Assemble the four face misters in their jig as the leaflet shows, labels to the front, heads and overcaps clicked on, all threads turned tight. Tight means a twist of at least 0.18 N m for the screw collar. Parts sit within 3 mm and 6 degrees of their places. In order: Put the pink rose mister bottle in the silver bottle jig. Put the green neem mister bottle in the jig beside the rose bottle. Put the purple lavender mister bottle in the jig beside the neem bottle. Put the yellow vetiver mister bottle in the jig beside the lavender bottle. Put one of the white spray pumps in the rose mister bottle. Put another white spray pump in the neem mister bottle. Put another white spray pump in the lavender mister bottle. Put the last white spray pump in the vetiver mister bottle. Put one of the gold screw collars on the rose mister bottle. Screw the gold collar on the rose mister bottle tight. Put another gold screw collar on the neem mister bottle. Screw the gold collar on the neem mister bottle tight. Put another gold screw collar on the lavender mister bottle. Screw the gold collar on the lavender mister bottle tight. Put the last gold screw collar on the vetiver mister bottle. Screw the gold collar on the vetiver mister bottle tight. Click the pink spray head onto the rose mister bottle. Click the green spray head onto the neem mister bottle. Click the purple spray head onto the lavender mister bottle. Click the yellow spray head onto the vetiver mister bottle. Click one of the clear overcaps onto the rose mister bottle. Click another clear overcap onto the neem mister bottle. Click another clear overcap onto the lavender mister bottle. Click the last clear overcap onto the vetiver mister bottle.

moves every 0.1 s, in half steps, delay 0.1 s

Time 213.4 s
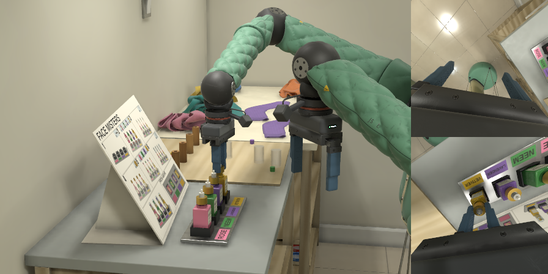C515 R507637677501600500442500419025e554551790 L549604558500600500459500591110e626606476

R502500502500616502500e506462475
R502500502500614502500e509458471
R502500502500616500500e509456467
R502500502502616500500
R502500502502616500500e508454463
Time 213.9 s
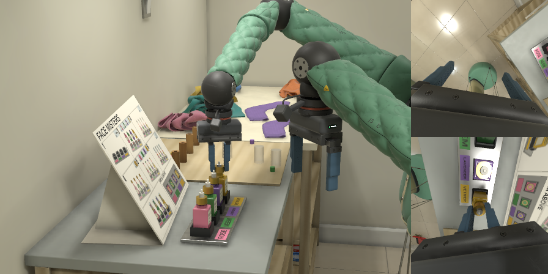C515 R507637677500600499400500508025e558539785 L549604558500600500459500591110e626606476

R502500502500616500500e511450459
R502500502500616500500
R504498503500616500500e514452454
R504498503500616500500
R504498503502614500500e518446440
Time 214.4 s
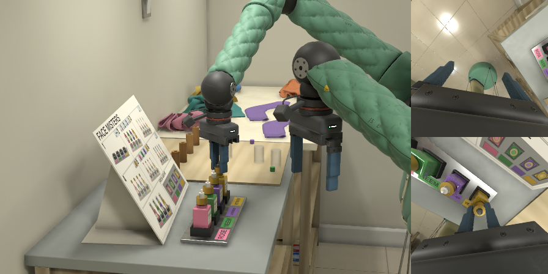C515 R507637677500600500457501590025e563525776 L549604558500600500459500591110e626605476

R502498502502614500500
R502498502502616500500e522446429
R502498502500616500500
R504498503500616500500e525448419
R504498503502614500500
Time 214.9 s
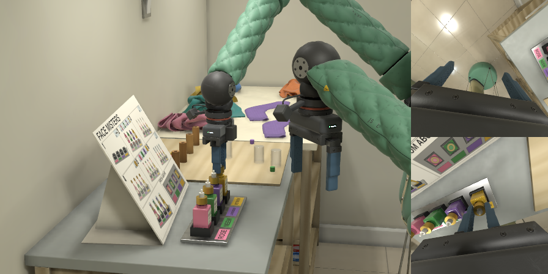C515 R507638677500600500556500583025e571510760 L549604558500600500459500591110e626606476

R502498502502614500500e525454409
R502498502502616500500
R502498502500610500500e525464407
R504498503500570500500
R504498503502526500500
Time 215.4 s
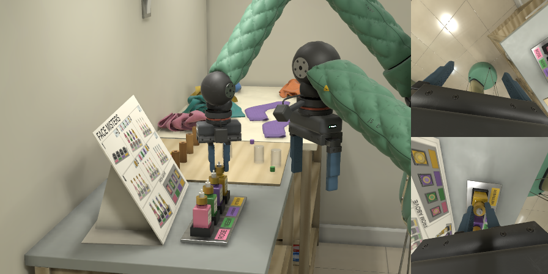C515 R507638677500600500600500499025e579499741 L549604558500600500459500591110e626605476

hold
hold
R502498502500500500510
R502498502500500500509
hold
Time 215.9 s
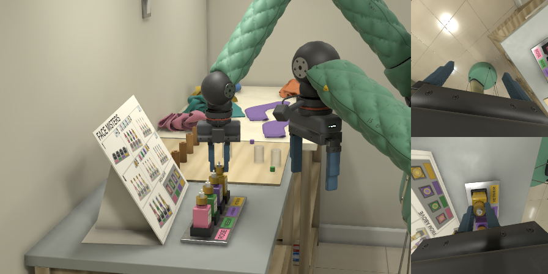C515 R507638677500600500600500494029e579499740 L549604558500600500459500591110e626605476

hold
R504498501500492500500e483514507
R504498501500458500500e453550575
R504498501500420500500e424594642
R499500506500398500500
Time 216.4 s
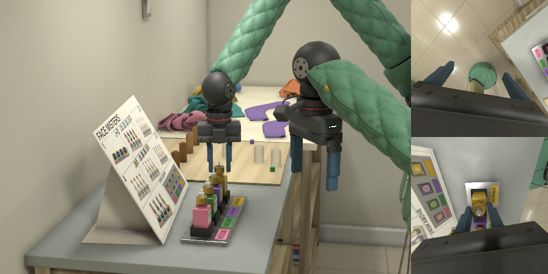C515 R507638676500600501599499515034e572507756 L550605557500600500459500591110e626605476

R499498506498394500500
R502496498500390500500
R505496497500390500500e461568550
R504498499500388500500e465564543
R502500502498390500500e467562539
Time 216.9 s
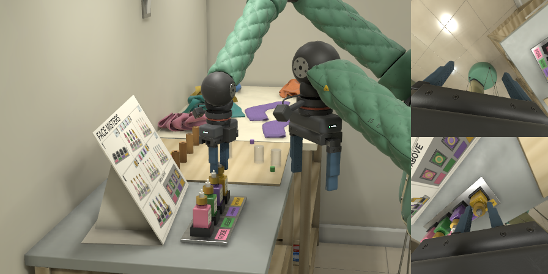C515 R507638677500600501544499590034e563524774 L550604558500600500459500591110e627606476

R501500504498388500500
R502500502500390500500e471562530
R502498500500390500500e472558522
R502496500500392500500
R504498501500390500500e474556520
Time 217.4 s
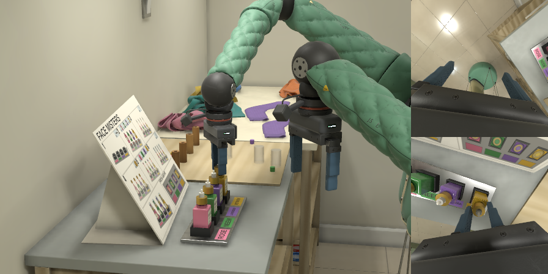C515 R507638677500600500448500585034e558539785 L549604558500600500459500591110e626606476

R504500503500392500500e477550515
R502498502500390500500e480548513
R502498502500392500500
R502500500500392500500e480550511
R502498500500390500500e483544507
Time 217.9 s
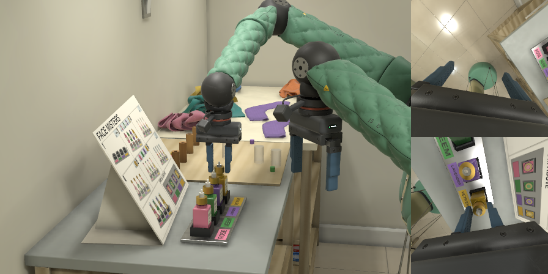C515 R507638677500600500400500503034e554551790 L549604558500600500459500591110e626606476

R502496500500390500500e483542505
R504498503500388500500e483544505
R502498502498390500500
R504500501500394500500e485540504
R502498500500430500500
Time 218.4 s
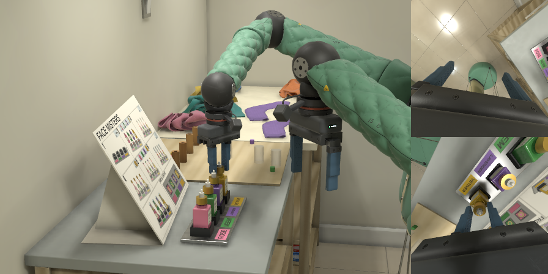C515 R507638677501600500443500418034e551561793 L549604558500600500459500591110e627606476

R502496500500472500500
hold
R504498503500500502466
hold
hold
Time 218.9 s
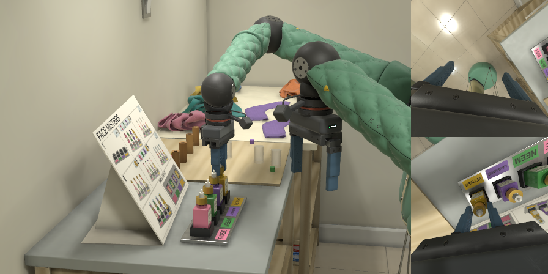C515 R507638677500600500462500408026e551561794 L549604558500600500459500591110e627606476

hold
R502498500500506500500
R502498500500542500500e496492487
R502498502500584500500e501478484
R502498502500608500500e503470482
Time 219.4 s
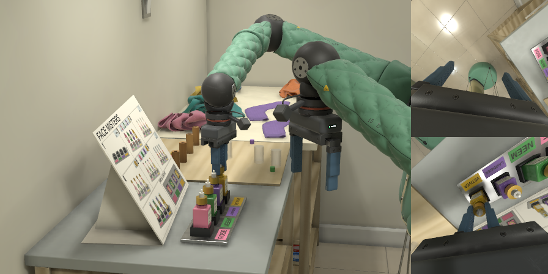C515 R507638677500600500436500423025e552558793 L549604558500600500459500591110e627606476

R502498502500612500500
R502498502500614500500e504466478
R502498502500612500500
R502498502500616502500e506460475
R502496502500612502500
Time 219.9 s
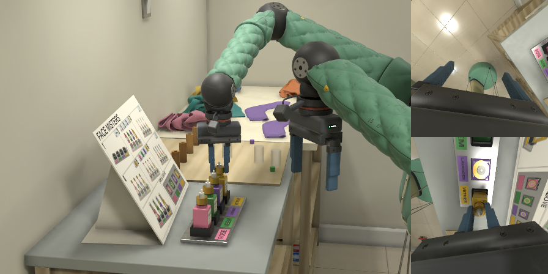C515 R507638677500600500401500514025e555549789 L549604558500600500459500591110e626606476

R502496502500612500500e507458469
R502496502502612500500
R502498500502616500500e510452463
R502496502500612502500
R502496502500614502500e513452460
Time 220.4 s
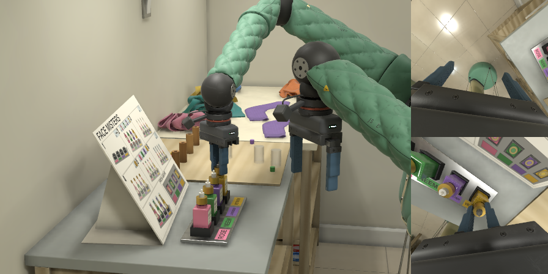C515 R507638677500600500460500592025e559536783 L549604558500600500459500591110e626606476

R502496502502614500500
R502496502502614500500e514448450
R502496502500614500500e517448448
R504496503500614500500
R504496503502614500500e518448438
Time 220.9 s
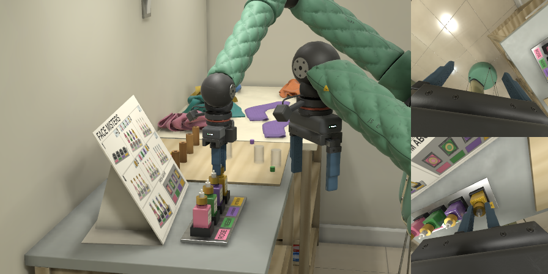C515 R507639677500600499557500582025e564522773 L549604558500600500459500591110e626606476

R504496503502614500500
R502496502502614500500e522448425
R502496502502612500500
R504496503502614500500e524452417
R504496503500614500500
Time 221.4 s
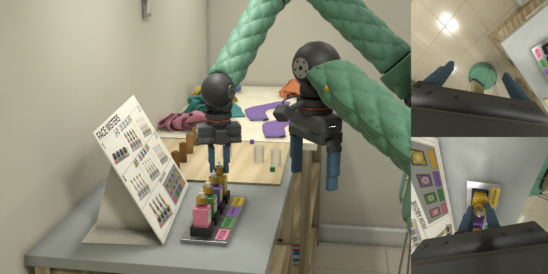C515 R507639677500600500600500495025e572508756 L549604558500600500459500591110e626606476

R504496503500610500500e525460411
R502496502502572500500
R502496502502530500500
hold
hold
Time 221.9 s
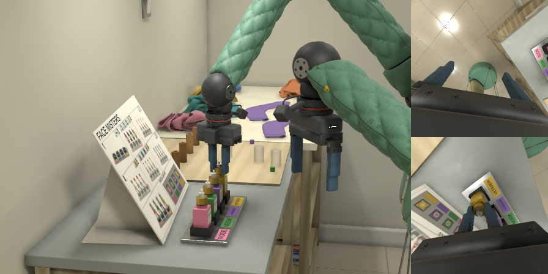C515 R507639677500600500583500444025e577501744 L549604558500600500459500591110e626605476

hold
hold
R504496501502500500510
R504496501500500500509
hold
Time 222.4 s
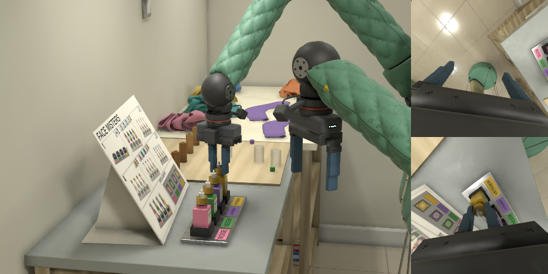C515 R507639677500600500583500444035e577501744 L549604558500600500459500591110e626606476

hold
R502498502500474500500
R502498500500430500500
R502498502500400500500e457550566
R501498504500390500500
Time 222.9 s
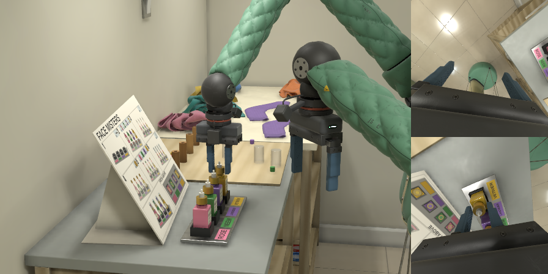C515 R507639677501600500599499483034e573506753 L549604558500600500459500591110e626605476

R502498502500384500500e457562566
R502498500500384500500
R502496500500386500500e460566556
R502498500498388500500e463564553
R504498501498386500500
